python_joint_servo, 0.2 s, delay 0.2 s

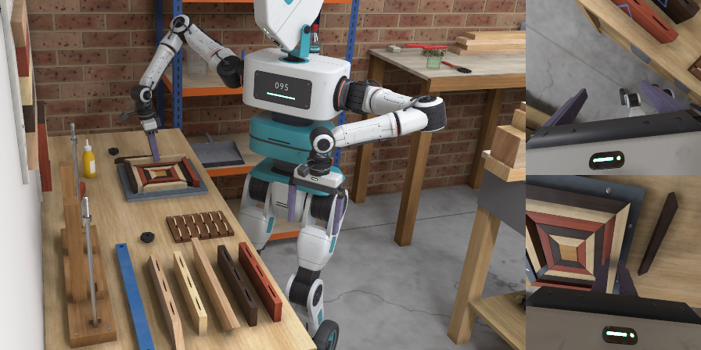R joints 45 120 -92 116 -78 53 30, 120 -531 57, -14 13 -98, -67 -74 0, 19. L joints 107 56 -117 117 -87 74 -121, 399 250 138, 0 0 -100, 0 -100 0, 128. Torso joints 364. Base. Camera 1782 768 957, -81 -41 -42, -47 88 6
right.servo_j([0.786, 2.100, -1.598, 2.017, -1.361, 0.926, 0.525])
right.gripper.move(0.019)
left.servo_j([1.873, 0.973, -2.042, 2.050, -1.520, 1.299, -2.110])
left.gripper.move(0.128)
torso.move(0.364)
base.move(0.000, 0.000, 0.000)

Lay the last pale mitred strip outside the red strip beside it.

right.servo_j([0.782, 2.074, -1.607, 1.995, -1.360, 0.916, 0.522])
right.gripper.move(0.000)
